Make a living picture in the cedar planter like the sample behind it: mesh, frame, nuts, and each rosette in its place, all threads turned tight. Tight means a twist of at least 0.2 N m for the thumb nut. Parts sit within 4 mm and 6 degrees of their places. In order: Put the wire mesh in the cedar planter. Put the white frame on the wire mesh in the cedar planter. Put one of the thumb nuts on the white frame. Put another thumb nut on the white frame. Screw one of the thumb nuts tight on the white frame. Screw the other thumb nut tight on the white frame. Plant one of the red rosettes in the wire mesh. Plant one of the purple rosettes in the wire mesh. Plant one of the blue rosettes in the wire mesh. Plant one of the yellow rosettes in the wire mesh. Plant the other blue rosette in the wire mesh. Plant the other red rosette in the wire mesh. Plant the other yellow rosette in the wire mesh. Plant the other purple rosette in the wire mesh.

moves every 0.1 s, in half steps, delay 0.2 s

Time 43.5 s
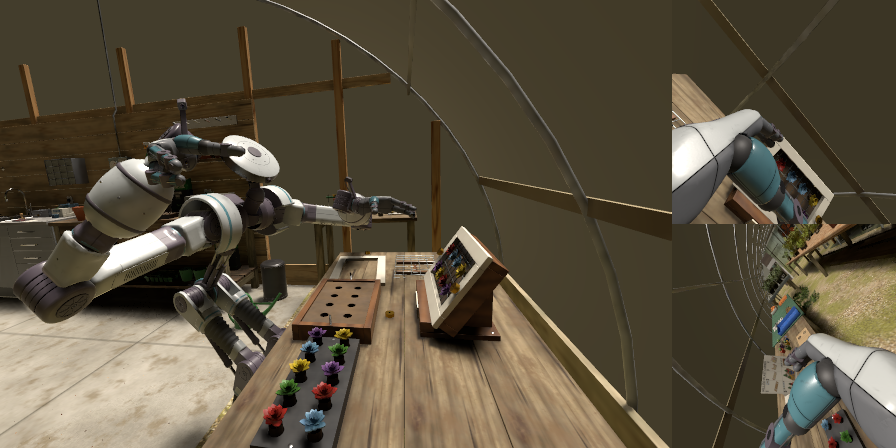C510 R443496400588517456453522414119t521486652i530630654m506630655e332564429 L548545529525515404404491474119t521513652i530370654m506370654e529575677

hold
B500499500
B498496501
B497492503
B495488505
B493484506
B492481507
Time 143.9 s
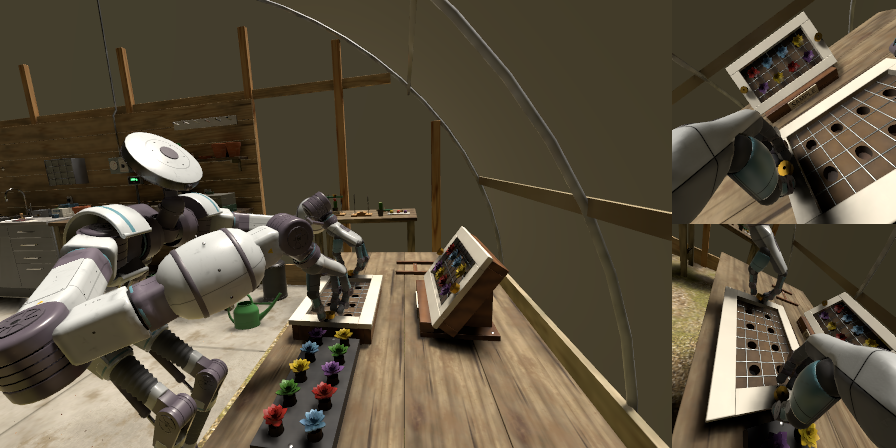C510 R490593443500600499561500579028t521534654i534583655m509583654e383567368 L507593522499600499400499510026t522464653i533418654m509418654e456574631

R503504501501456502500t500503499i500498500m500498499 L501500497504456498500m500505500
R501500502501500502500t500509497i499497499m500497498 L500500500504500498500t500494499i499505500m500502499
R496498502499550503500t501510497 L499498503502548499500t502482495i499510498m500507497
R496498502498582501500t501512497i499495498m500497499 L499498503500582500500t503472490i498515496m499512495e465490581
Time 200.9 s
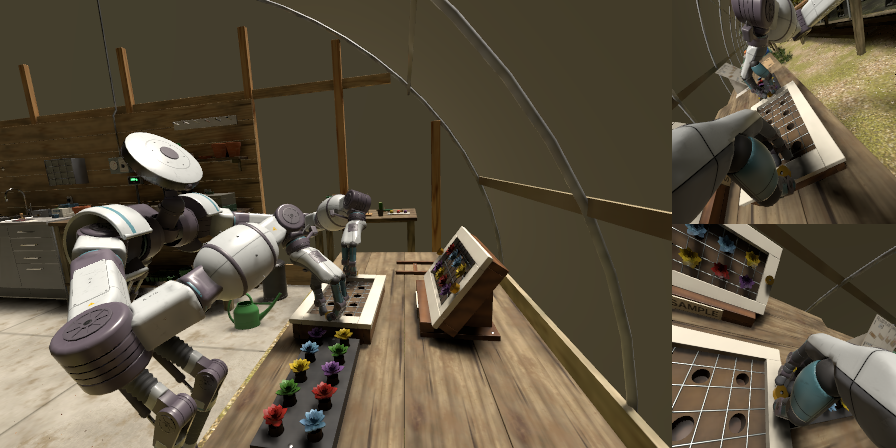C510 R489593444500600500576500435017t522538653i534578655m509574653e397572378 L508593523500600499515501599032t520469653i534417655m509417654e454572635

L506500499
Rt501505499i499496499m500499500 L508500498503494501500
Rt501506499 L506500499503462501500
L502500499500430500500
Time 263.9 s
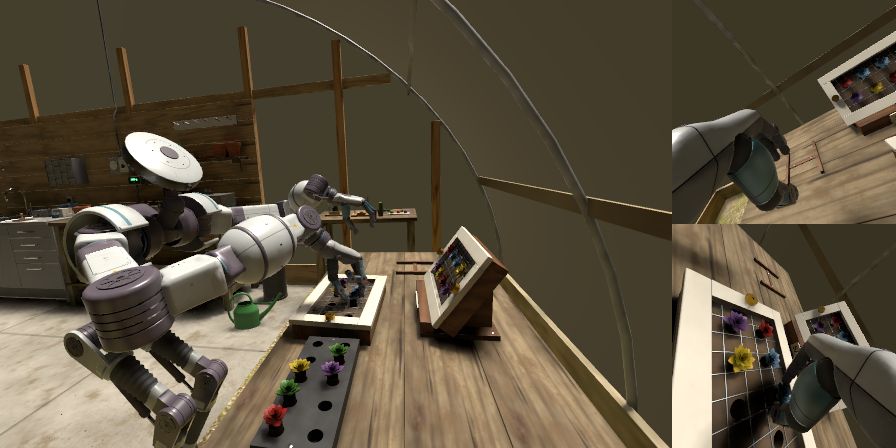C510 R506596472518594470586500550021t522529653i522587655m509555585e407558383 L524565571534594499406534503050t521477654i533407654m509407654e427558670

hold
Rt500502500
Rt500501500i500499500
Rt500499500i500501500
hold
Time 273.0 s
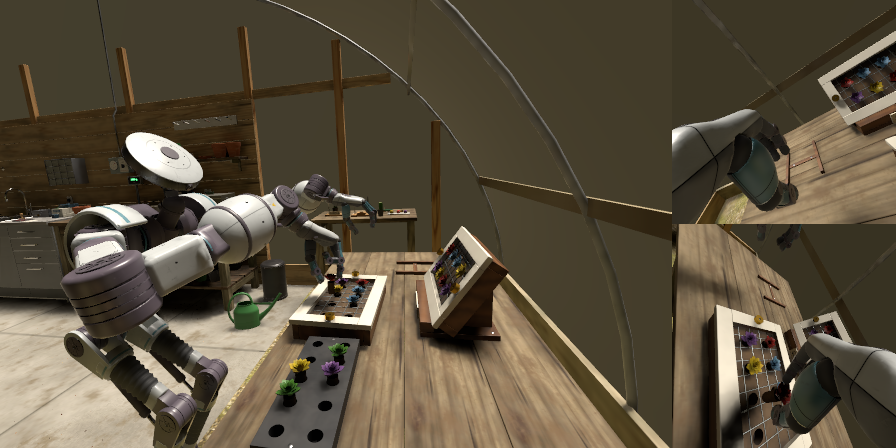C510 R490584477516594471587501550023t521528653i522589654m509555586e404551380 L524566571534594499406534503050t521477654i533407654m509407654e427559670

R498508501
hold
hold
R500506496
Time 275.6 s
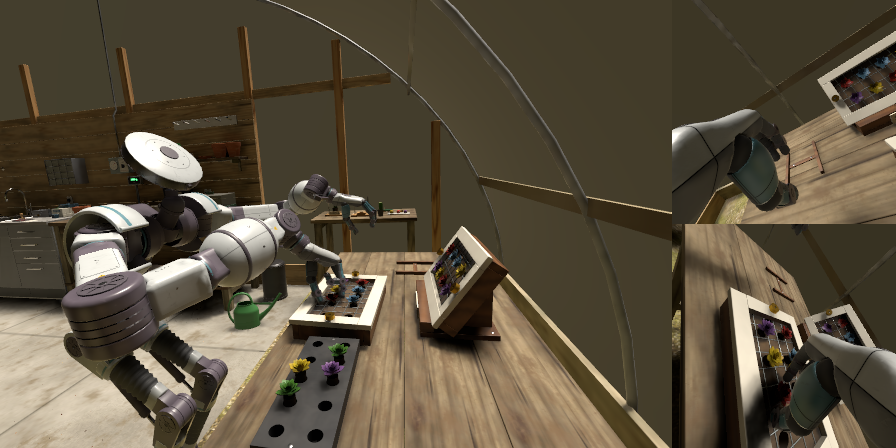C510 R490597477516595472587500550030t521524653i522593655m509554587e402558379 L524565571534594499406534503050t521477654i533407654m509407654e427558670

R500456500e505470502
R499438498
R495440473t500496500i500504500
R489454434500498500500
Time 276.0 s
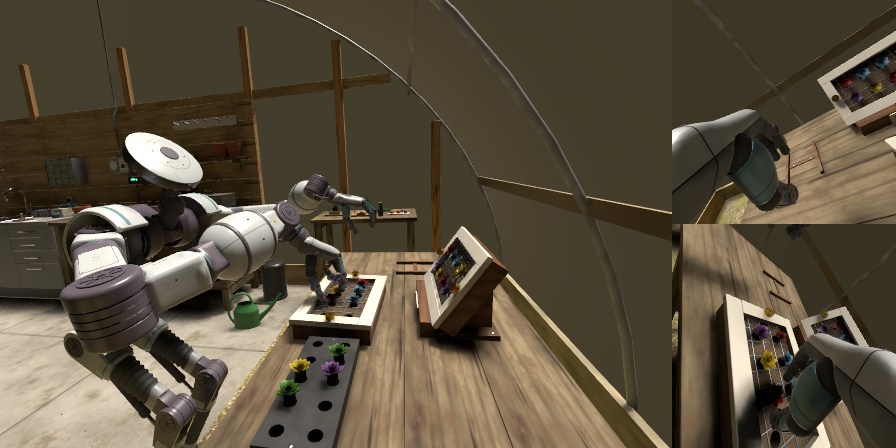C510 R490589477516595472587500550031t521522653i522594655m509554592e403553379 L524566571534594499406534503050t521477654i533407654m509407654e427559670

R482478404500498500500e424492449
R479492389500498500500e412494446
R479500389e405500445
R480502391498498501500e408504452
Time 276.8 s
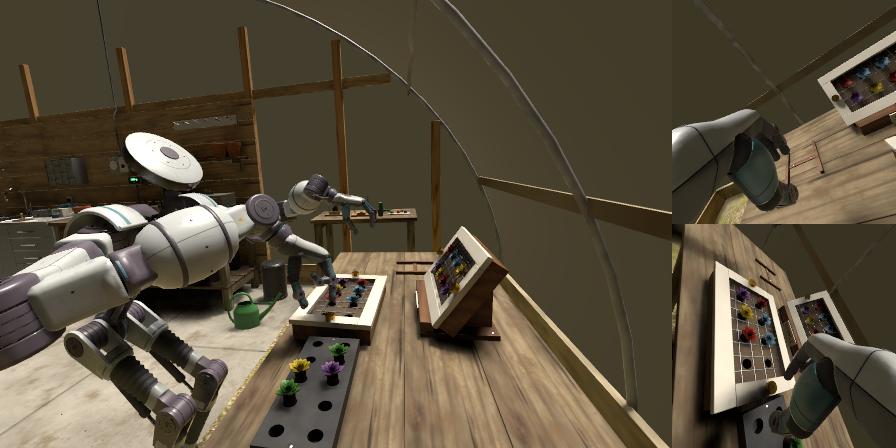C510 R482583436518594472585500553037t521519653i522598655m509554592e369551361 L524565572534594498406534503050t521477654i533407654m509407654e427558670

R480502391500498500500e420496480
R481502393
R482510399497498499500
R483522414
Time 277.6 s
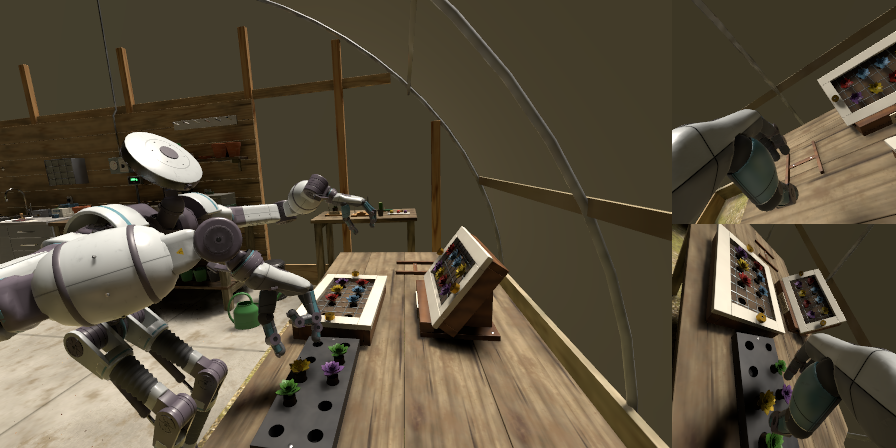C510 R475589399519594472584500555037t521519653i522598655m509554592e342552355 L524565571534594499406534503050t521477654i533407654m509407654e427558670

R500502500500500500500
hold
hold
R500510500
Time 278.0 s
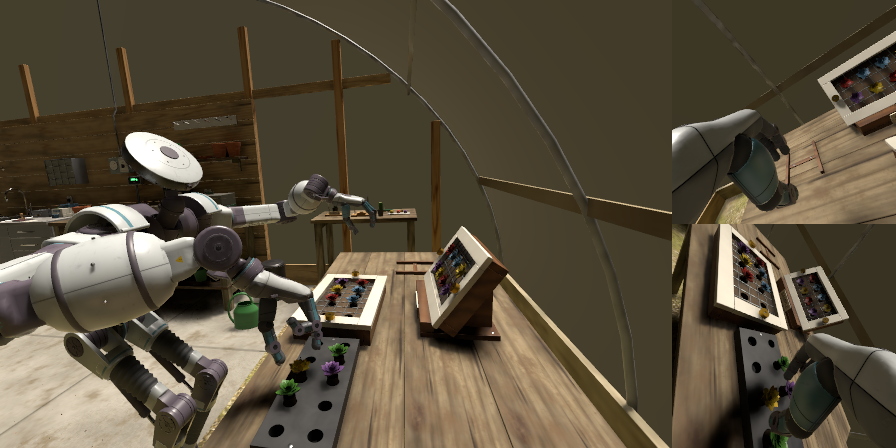C510 R475590399519594472584500555037t521519653i522598655m509554592e342552355 L524565571534594499406534503050t521477654i533407654m509407654e427558670

R499522498
R499528498
R499528498
R500526500
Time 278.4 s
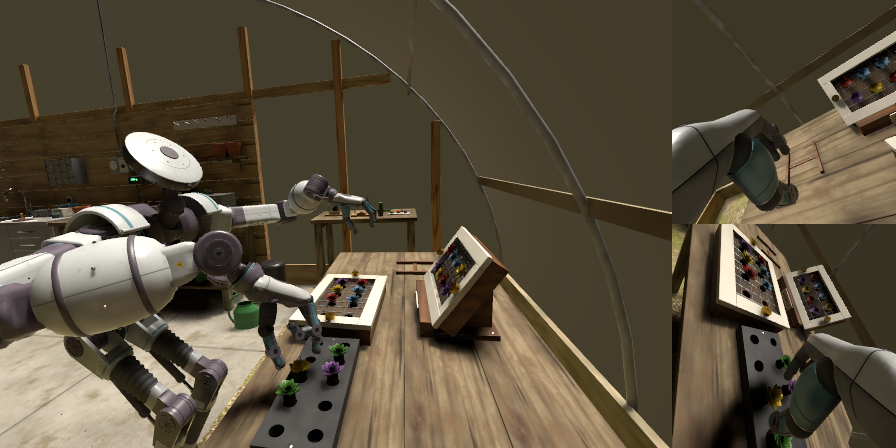C510 R475594398518594471584500555037t521519653i522598655m509554592e341553355 L524565571534594499406534503050t521477654i533407654m509407654e427558670

R500522500
R500512500
hold
hold
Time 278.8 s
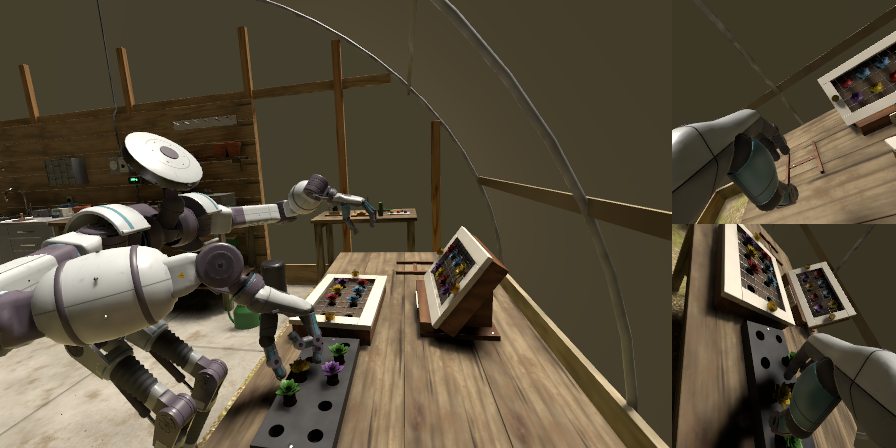C510 R475598398518594472584500555037t521519653i522598655m509554592e341554355 L524565571534594499406534503050t521477654i533407654m509407654e427558670

Rt500505500i500497500
Rt500508500i500493500
Rt500511500i500490500
Rt500500501i500499500
Rt500502500i500498500m500500498
Rm500500496
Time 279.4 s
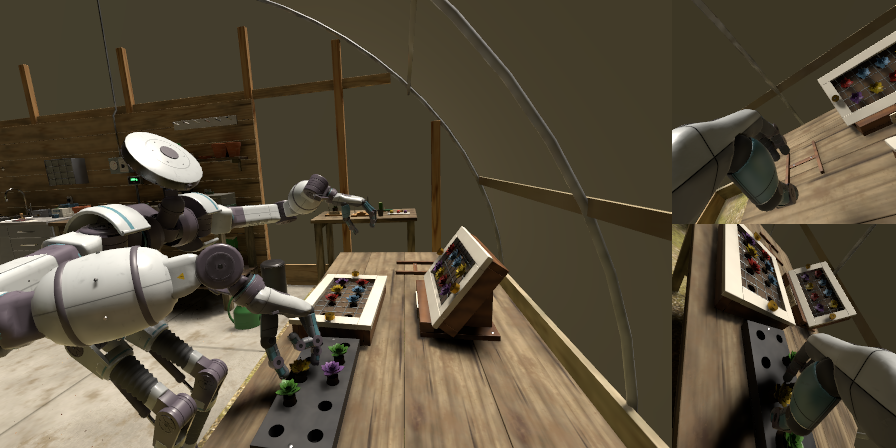C510 R475598398518594472584500555025t521527653i522591655m509554592e341554355 L524565571534594499406534503050t521477654i533407654m509407654e427558670

Rt501503500i501496500
Rt500503500m500500496
Ri500496500
Rt500504499m500500498
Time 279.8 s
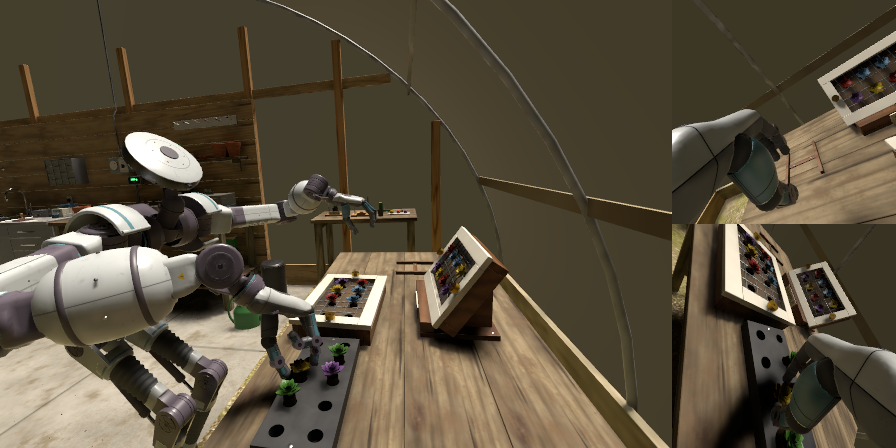C510 R475598398518594472584500555025t521526653i522590655m509554589e341554355 L524565571534594499406534503050t521477654i533407654m509407654e427558670

Ri500496499
R500490500t500505499m500500499
R500470500t500504500
R500444500e504482500
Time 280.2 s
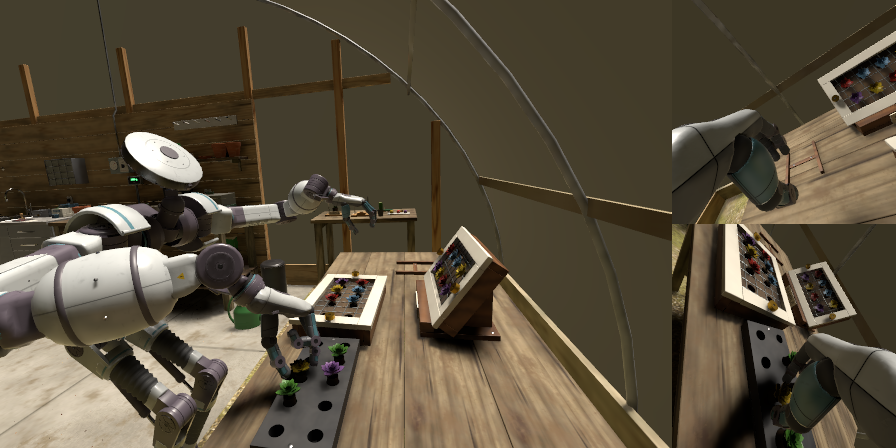C510 R475598398518594472584500555024t521527653i522589655m509554586e341554355 L524565571534594499406534503050t521477654i533407654m509407654e427558670

R500422500
R503410510
R510414524
R523432549
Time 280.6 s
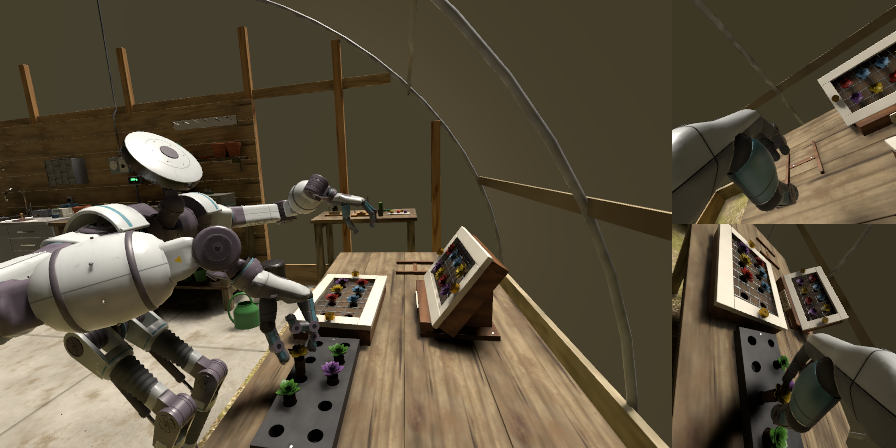C510 R475585398519594472584500555023t521528653i522589654m509554586e343551355 L524565571534594499406534503050t521477654i533407654m509407654e427558670

R535460577501502502500e573490512
R545484596500504500500e585490517
R548498603e593494524
R547502606500502500500e596496530
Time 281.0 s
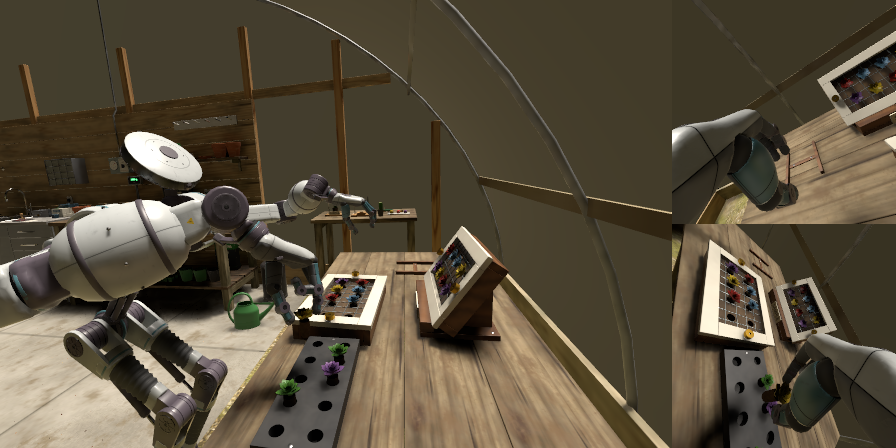C510 R480573410518594472584500554022t521529653i522589654m509554586e357548357 L524566571534594499406534503050t521477654i533407654m509407654e427559670

R545506605500502500500e596498534
R547504604499504498500e596498539
R547504604e593498542
R544510599500502500500e588500545
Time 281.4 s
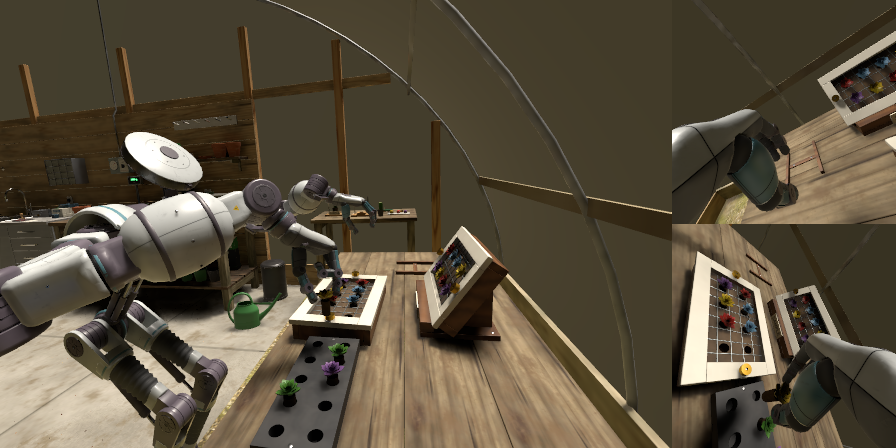C510 R490574433517594471585500552022t521529653i522588654m509554586e378548364 L524565571534594499406534503050t521477654i533407654m509407654e427558670

R539518590500502500500e579504545
R531532570499502498500e559508537
R520550544
R508554521
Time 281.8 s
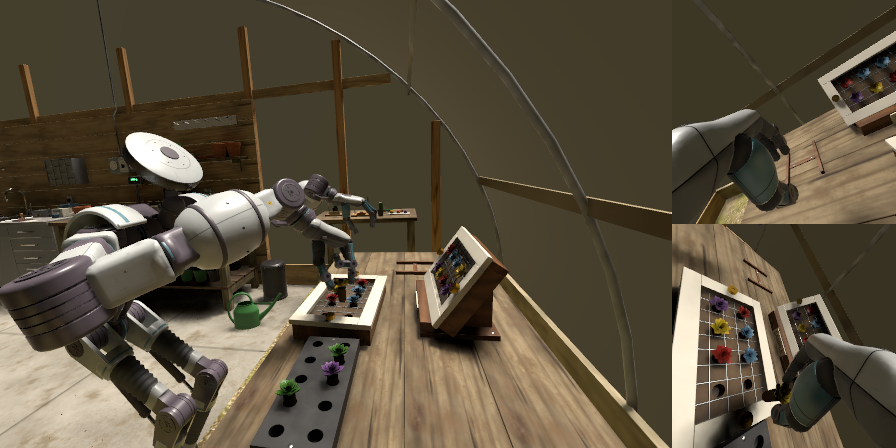C510 R500577453516594471587501550022t521529653i522588654m509554586e395548374 L524565571534594499406534503050t521477654i533407654m509407654e427558670

R501548506
R500530500
hold
hold
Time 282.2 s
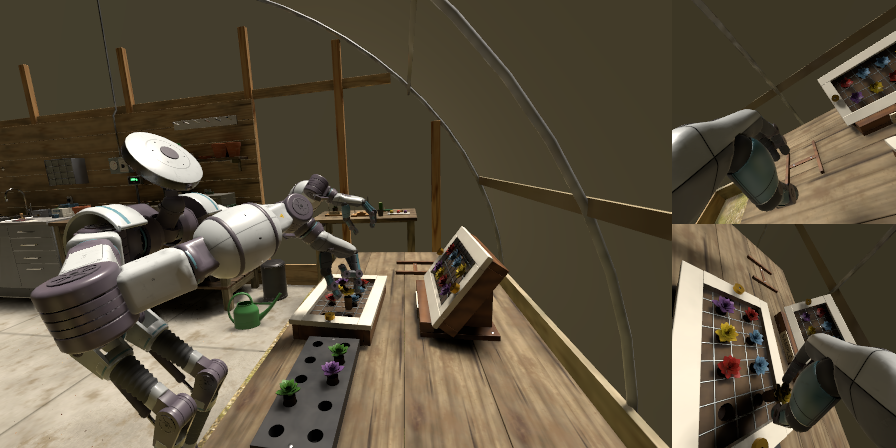C510 R501587457517594470587500550022t521529653i522588654m509554586e396553375 L524565571534594499406534503050t521477654i533407654m509407654e427558670

hold
hold
R498506496
R498514496502500499500
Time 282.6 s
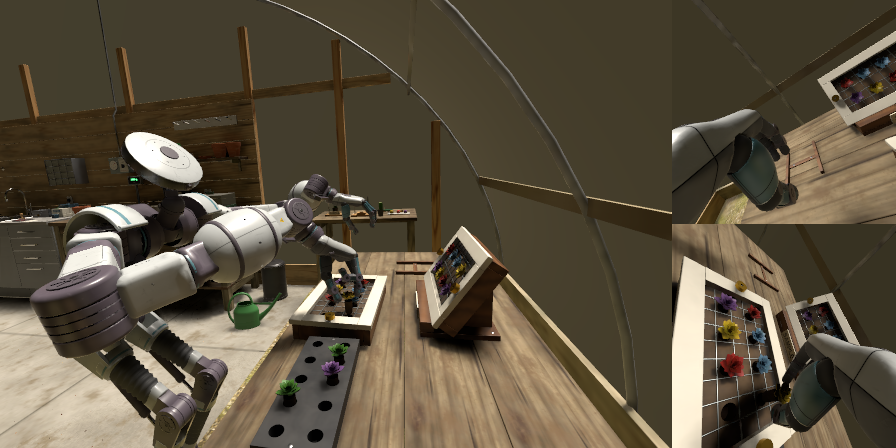C510 R502588457517594470587500550022t521529653i522588654m509554586e396553374 L524565571534594499406534503050t521477654i533407654m509407654e427558670

R498518496
R499520498
R500524500
R501526502
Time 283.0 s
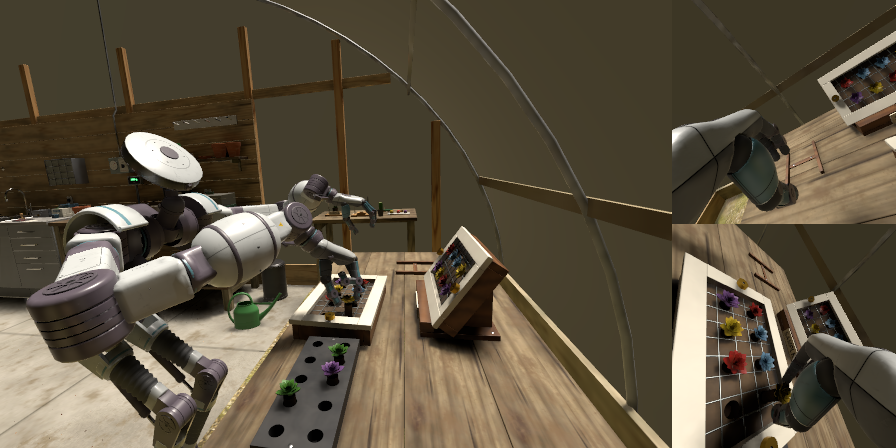C510 R501591456517594471587499550022t521529653i522588654m509554586e395555374 L524565571534594499406534503050t521477654i533407654m509407654e427558670

R500524500
R500522500e496502497
R500514500e500498500
hold
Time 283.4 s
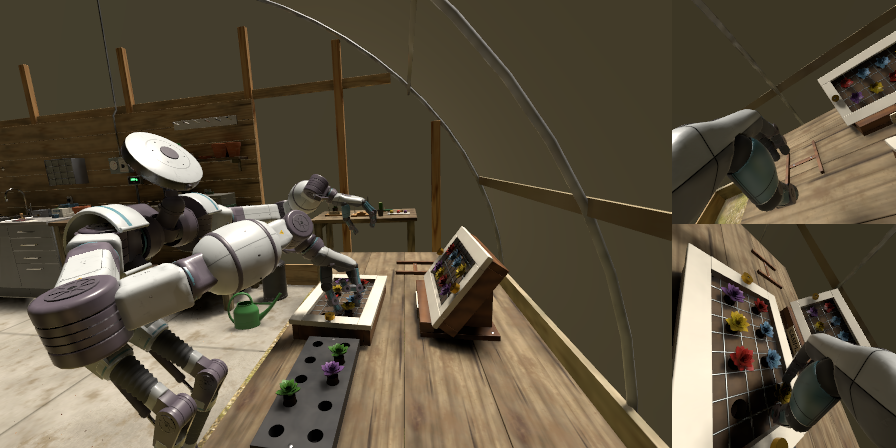C510 R501596456517594471587499550022t521529653i522588654m509554586e395557374 L524565571534594499406534503050t521477654i533407654m509407654e427558670

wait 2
Rt500501500i500498500
Rt500499500i500500501
Ri500501500
Rt500499500
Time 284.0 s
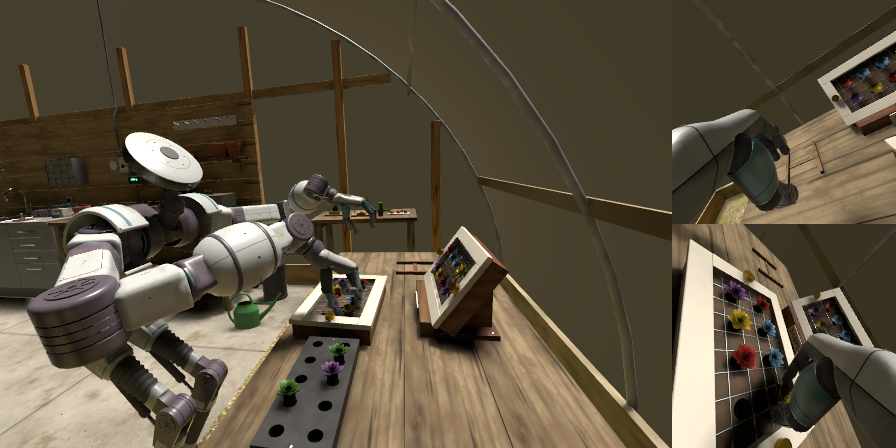C510 R501597457517594471587499550022t521529653i522588655m509554586e395557374 L524565571534594499406534503050t521477654i533407654m509407654e427558670

Rt500499500i500501499
Rt500498500i500502500
Rt500497500i499503500
hold
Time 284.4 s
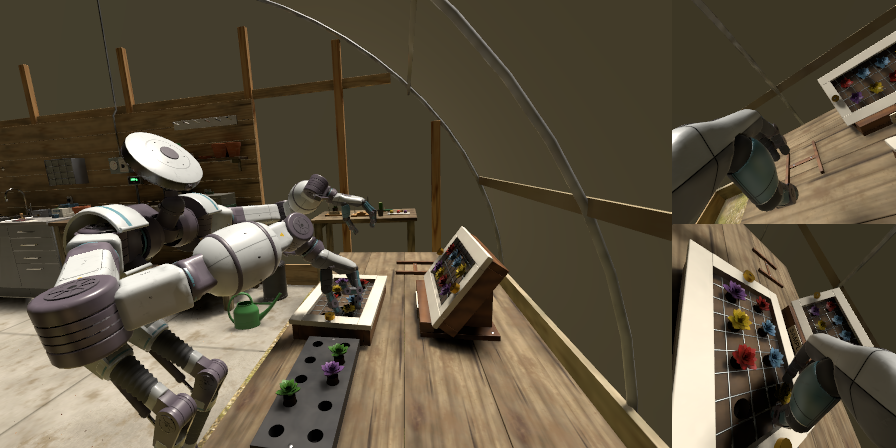C510 R501597457517594471587499550024t521527653i522590654m509554586e395557374 L524565571534594499406534503050t521477654i533407654m509407654e427558670

Rt500497500m500500502
Rm500500504
R500492500m500500505
R500478500m499500505
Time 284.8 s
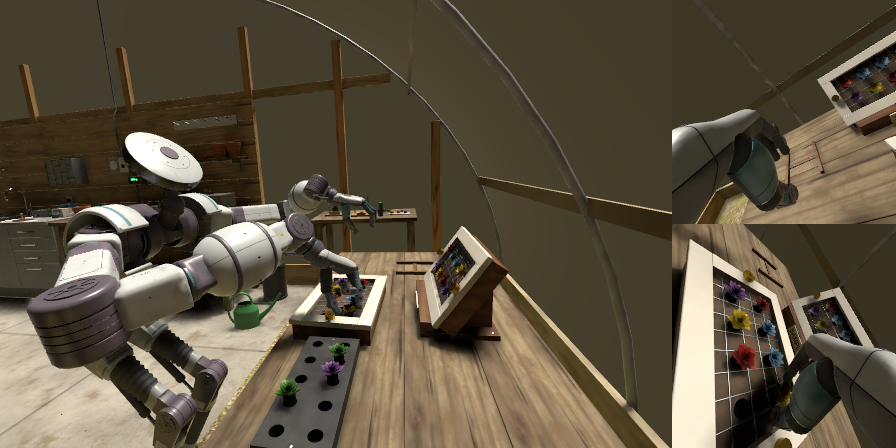C510 R501597457517594471587499550029t521524653i522592654m509554587e395557374 L524565571534594499406534503050t521477654i533407654m509407654e427558670

R500458500
R500444500
R496442479t501497500i500503500m500500501
R491454444501498502500t501494500i500505500
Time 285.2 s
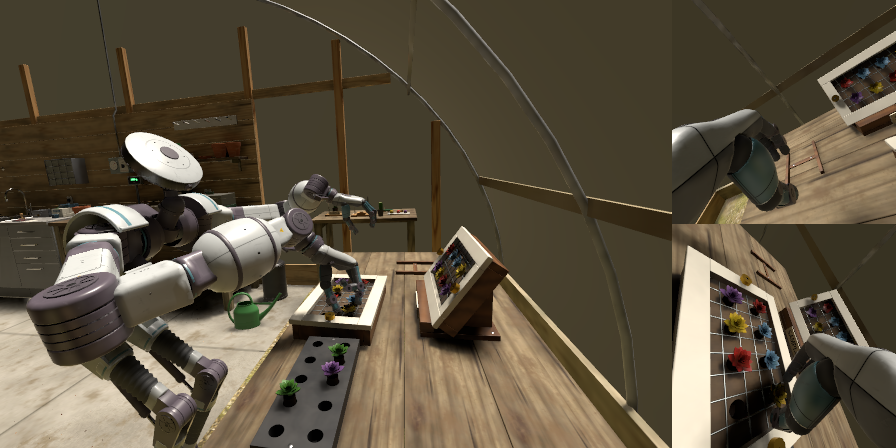C510 R501591456518594471587499550030t521523653i522593654m508554592e395554374 L524565571534594499406534503050t521477654i533407654m509407654e427558670

R487470412t500495500i500505500e442484465
R484490398500498500500e431490461
R482500395e426498461
R483506396498498501500e432504467
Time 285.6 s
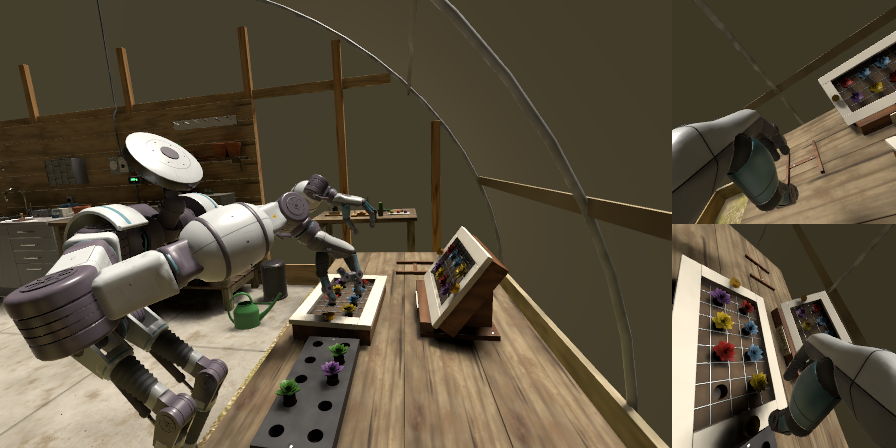C510 R499582444517594471586500551037t522518653i522598654m508554593e385551367 L524565571534594498406534503050t521477654i533407654m509407654e427558670

R483504396498496501500e431502470
R483502396e433500474
R483502396501498502500e434502476
R485502395e443500482
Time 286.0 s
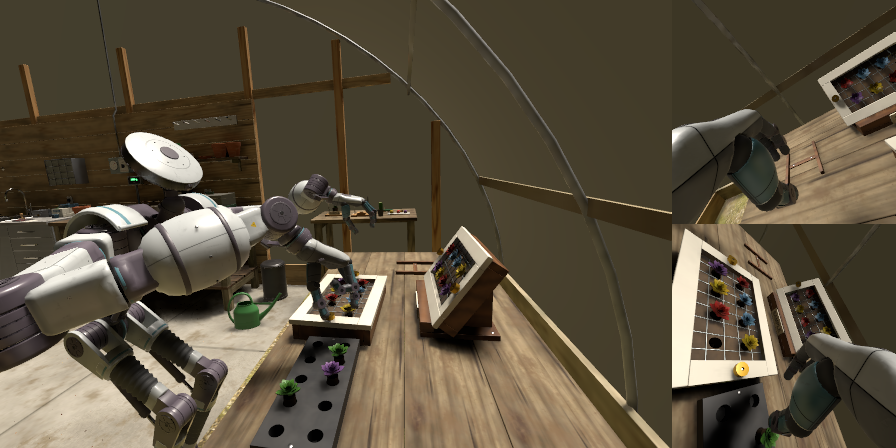C510 R496583421518594471585500553037t521518653i522598654m508554593e369551361 L524565571534594498406534503050t521477654i533407654m509407654e427558670

R486512406500498500500e447504484
R489524422e456506489
R491534446500498500500
R496532471
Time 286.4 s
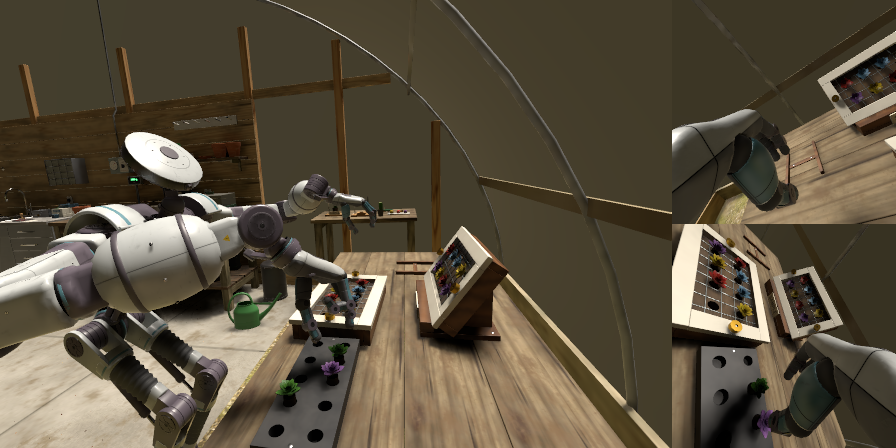C510 R492585401519594472584500554037t521518653i522598654m508554593e358552358 L524565571534594499406534503050t521477654i533407654m509407654e427558670

R498526492
hold
hold
R500500500
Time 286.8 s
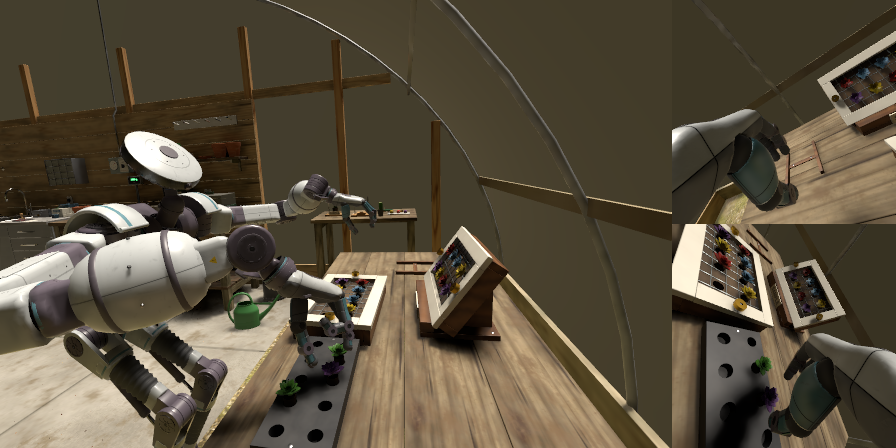C510 R491590395519594472584500555038t521518653i522598654m508554593e356554357 L524566571534594499406534503050t521477654i533407654m509407654e427558670

hold
R500508500
R499516498
R499524498
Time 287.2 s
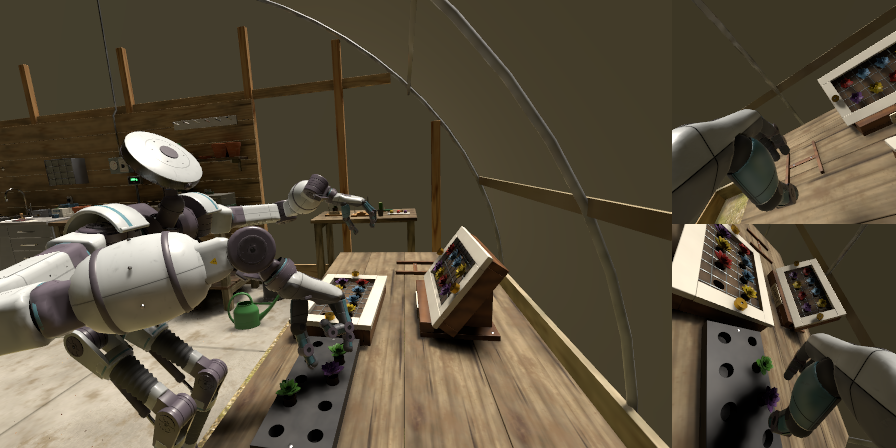C510 R491591395519594472584500555038t521518653i522598654m508554593e356554357 L524565571534594499406534503050t521477654i533407654m509407654e427558670

R499526498
R499526498
R500524500
R500518500
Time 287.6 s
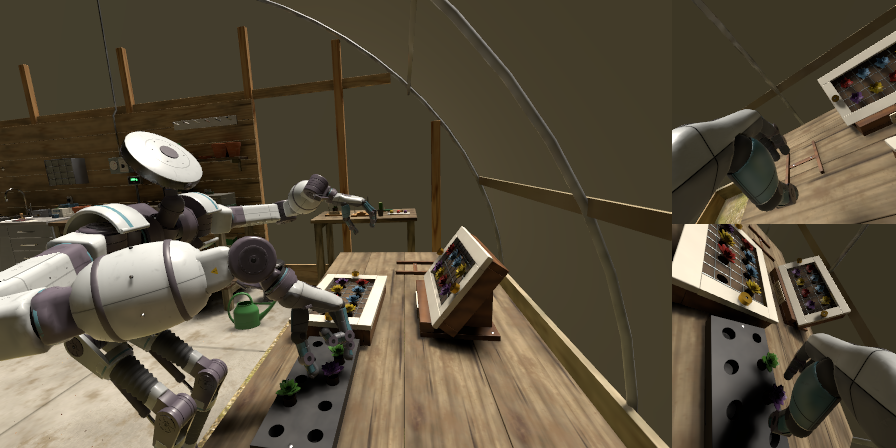C510 R491596395519594472584500555038t521518653i522598654m508554593e355555357 L524565571534594499406534503050t521477654i533407654m509407654e427558670

R500508500
R500502500
Rt500504500i500498500
Rt500507500i500495500
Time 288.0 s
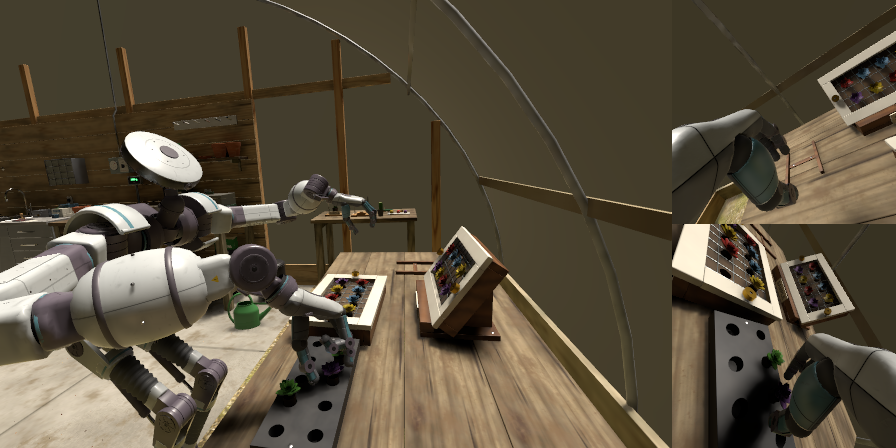C510 R491599395519594472584500555037t521518653i522598654m508554593e355556357 L524565571534594499406534503050t521477654i533407654m509407654e427558670

Rt500510500i500492500
Rt500505500i501490500
Rt500504500i500496500
Rt500501500i500499500
Rt501503499i500499499m500500497
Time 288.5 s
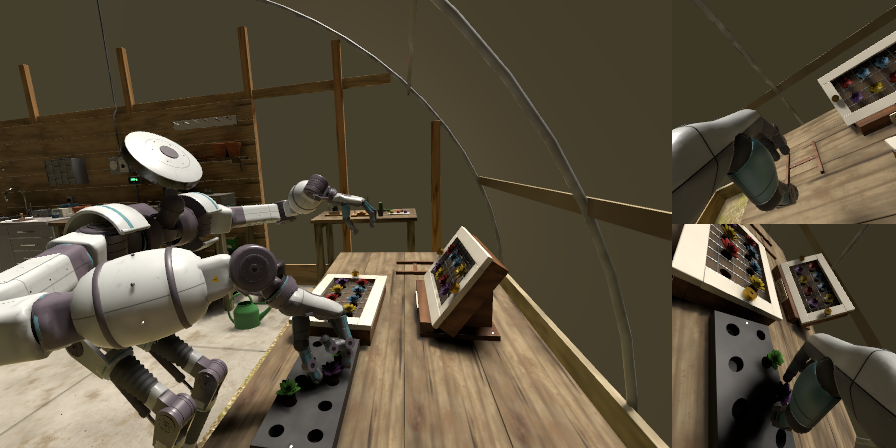C510 R491599395519594472584500555027t521525654i522591655m508554593e355556357 L524565571534594499406534503050t521477654i533407654m509407654e427558670

Rt501505499i501496500m500499496
Ri500496500
Rm500500496
hold
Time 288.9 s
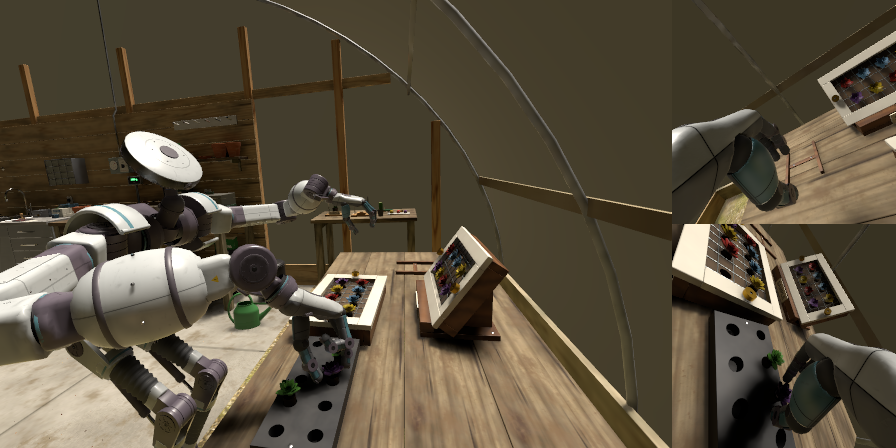C510 R491599395519594472584500555025t522527653i522591655m508554590e355556357 L524565571534594499406534503050t521477654i533407654m509407654e427558670

R500496500
R500482500
R500462500
R500440500e507480501
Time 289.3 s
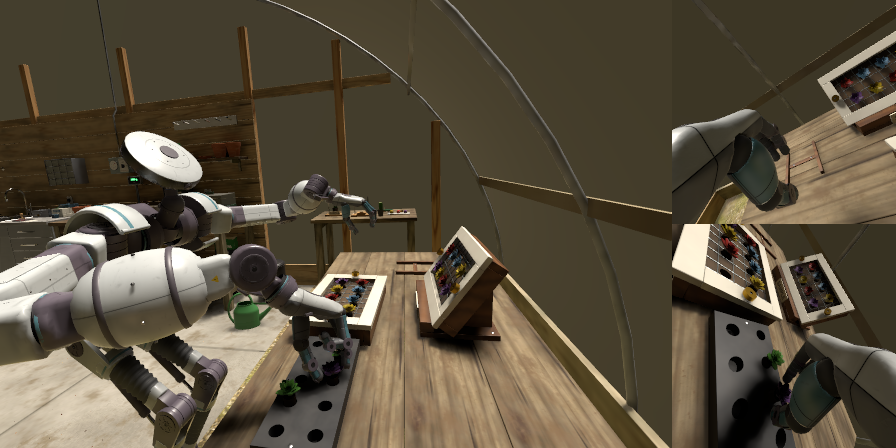C510 R491598395519594472584500555025t522527653i522590655m508554586e355556357 L524565571534594499406534503050t521477654i533407654m509407654e427558670

R499422503e512474501
R498416510e517474503
R497422524e521478505
R497438551500502500500
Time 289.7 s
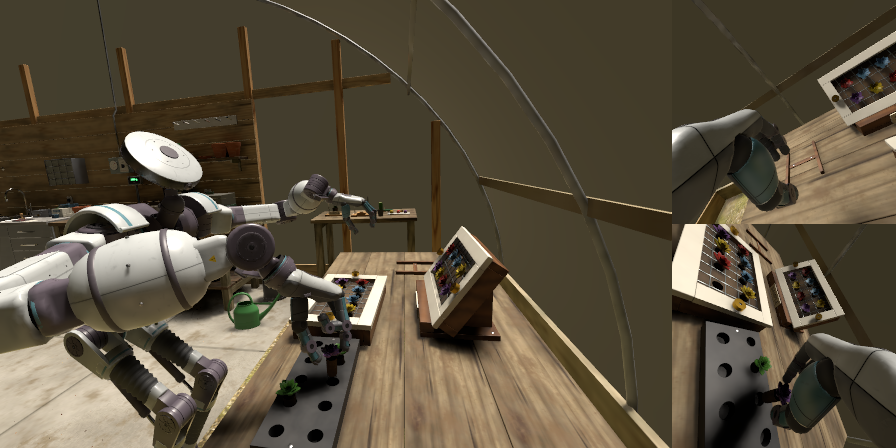C510 R491584395519594472584500555024t522527653i522590655m508554586e357551357 L524566571534594499406534503050t521477654i533407654m509407654e427559670

R494460580i501496499m500501499
R492484598498504501500
R492496603e539494511
R491504606500502500500e543492514
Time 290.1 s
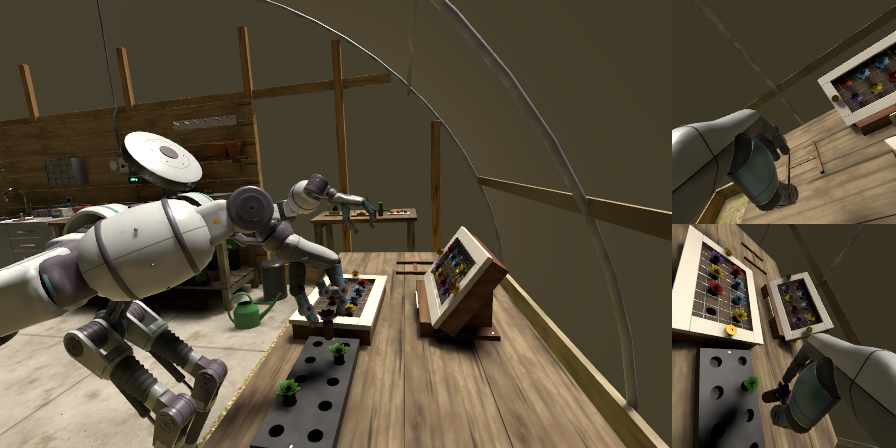C510 R490573408518594472584500554024t522527653i522589655m508555586e363549359 L524565571534594499406534503050t521477654i533407654m509407654e427558670

R490504604e547494517
R490504604502502499500e550496519
R491504606e557494525
R491504606500502500500
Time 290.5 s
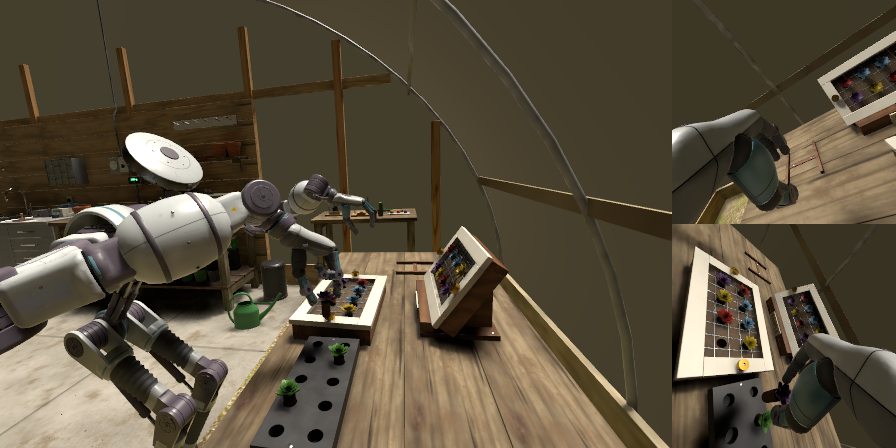C510 R488574430518594471585500552024t522527653i523589654m508555585e373547362 L524565571534594499406534503050t521477654i533407654m509407654e427558670

R492506603500502500500
R493518591
R493530573500502500500
R495546547e528512515
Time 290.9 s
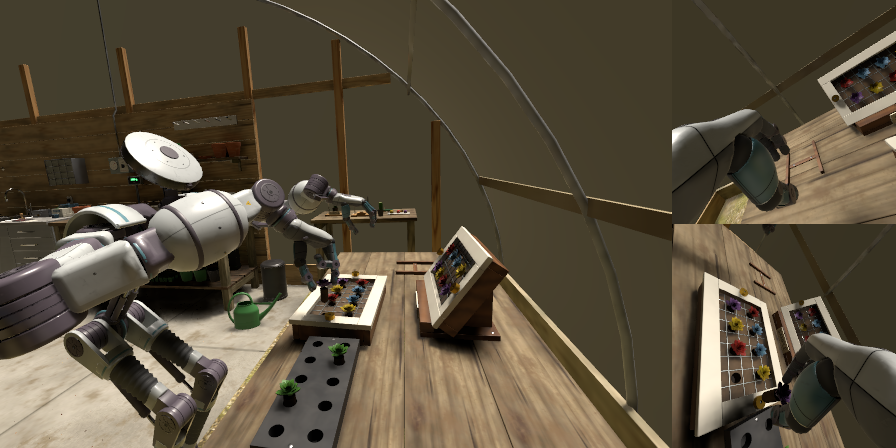C510 R486575452518594471586499551024t522528653i523589654m508555585e386548368 L524566571534594499406534503050t521477654i533407654m509407654e427558670

R498552526
R500546509
R500534500
R499518498
